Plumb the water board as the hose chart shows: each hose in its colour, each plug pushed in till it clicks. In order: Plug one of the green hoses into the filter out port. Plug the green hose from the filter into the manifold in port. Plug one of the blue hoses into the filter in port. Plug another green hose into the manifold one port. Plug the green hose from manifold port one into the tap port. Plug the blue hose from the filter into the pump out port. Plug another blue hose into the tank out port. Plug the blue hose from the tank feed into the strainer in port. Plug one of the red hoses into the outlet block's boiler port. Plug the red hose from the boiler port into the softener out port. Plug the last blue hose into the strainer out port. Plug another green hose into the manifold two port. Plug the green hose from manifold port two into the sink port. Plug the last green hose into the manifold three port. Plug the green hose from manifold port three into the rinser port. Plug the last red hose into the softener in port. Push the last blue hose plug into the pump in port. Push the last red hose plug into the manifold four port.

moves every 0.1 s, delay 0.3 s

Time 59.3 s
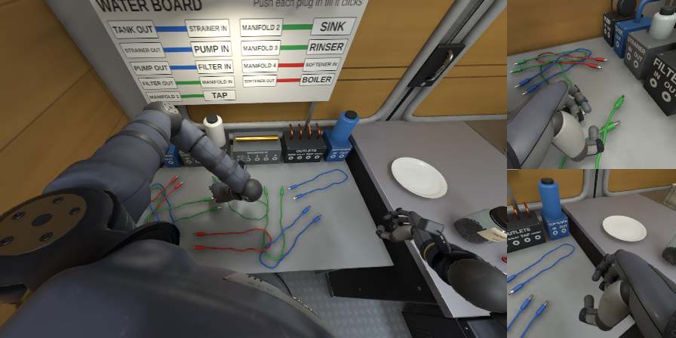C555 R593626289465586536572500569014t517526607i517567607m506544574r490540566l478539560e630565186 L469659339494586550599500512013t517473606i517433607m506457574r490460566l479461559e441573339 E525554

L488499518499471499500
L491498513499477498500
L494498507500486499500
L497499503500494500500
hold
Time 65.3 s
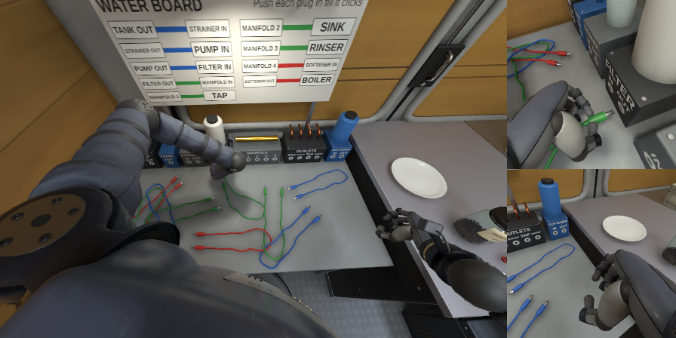C555 R593627289465587536572500569014t517526607i517567607m506544574r490540566l478539560e630566186 L464667367511589544599486504003t517467607i519442609m506455563r490457556l478458551e428570337 E525554

hold
L498499504499501500500
L497499507498502500500
L498499507498502500500
L499499506
L499499506
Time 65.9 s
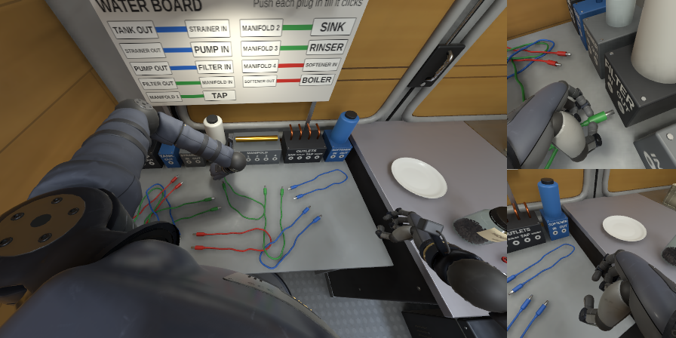C555 R593627289465586536572500569014t517526607i517567607m506544574r490540566l478539560e630566186 L464667367512589543599486503003t517467607i519442609m506455563r490457556l478458551e427569337 E525554

L499500506
L500500504
hold
hold
hold
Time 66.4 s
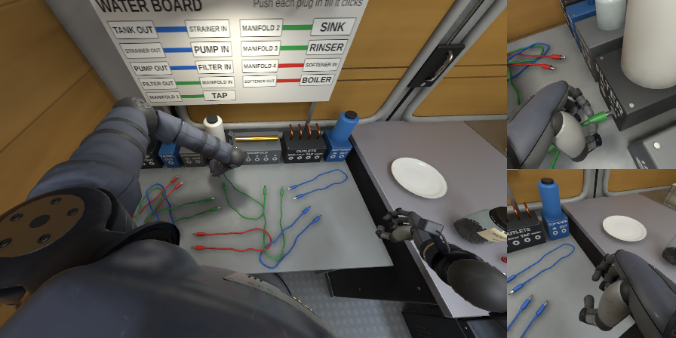C555 R593627289465586536572500569014t517526607i517567607m506544574r490540566l478539560e630566186 L463667371512590541599486502003t517467607i519442609m506455563r490457556l478458551e427569337 E525554

hold
hold
hold
hold
hold
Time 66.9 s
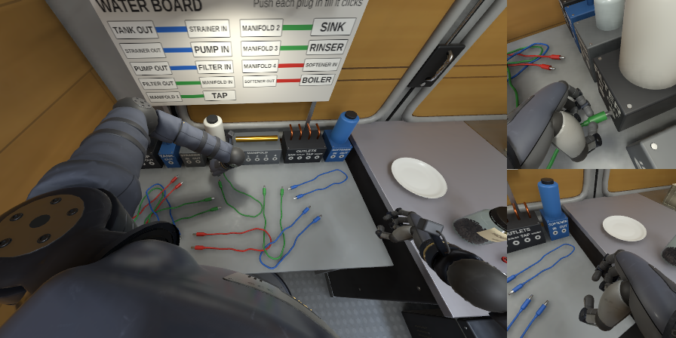C555 R593627289465587536572500569014t517526607i517567607m506544574r490540566l478539560e630566186 L463667371512590541599486502003t518467607i519442609m506455563r490457556l478458551e427569337 E525554

hold
L500500501506499500500t501492495i502508495
L500500503511499500500t501489494i502511493
L500500507508499500500i502512493
L500499510t501490495i501510494
